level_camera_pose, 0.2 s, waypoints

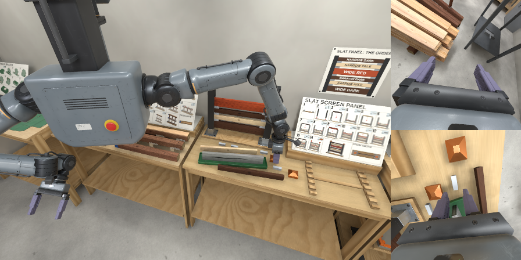R 406 763 775, 10 99 -4, -34 0 -94, 34. L -625 709 446, -20 59 -79, -97 -22 8, 94. Base. Camera 840, -2 58 81, 100 4 0
R601691444510599496466500406034 L344677361480559421403478508094 B500500500

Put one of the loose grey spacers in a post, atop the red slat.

R602694444
